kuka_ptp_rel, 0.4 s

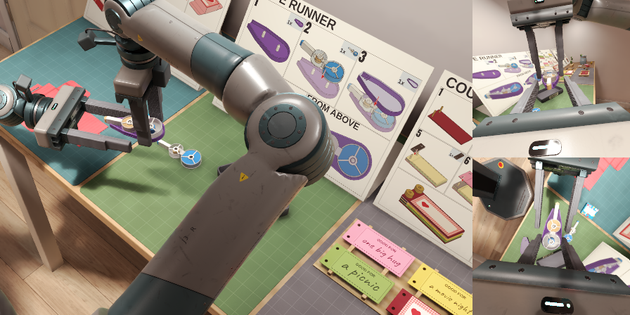R joints 116 12 -94 95 -65 90 -28, 535 30 180, 1 -1 -100, 94 35 1, 51. L joints 71 64 -82 134 136 1 -58, 521 65 160, 36 -93 0, -93 -36 1, 66. Torso joints 526. Base. Camera -16 -537 999, 54 37 -76, 58 -81 2

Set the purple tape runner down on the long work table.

R: PTP_REL {A1 -2.89, A2 1.93, A3 -2.07, A4 4.67, A5 -3.30, A6 -3.26, A7 0.80}
R: GRIP(45.2)
L: PTP_REL {A1 -16.51, A2 5.67, A3 18.79, A4 0.93, A5 1.58, A6 -8.62, A7 -2.31}
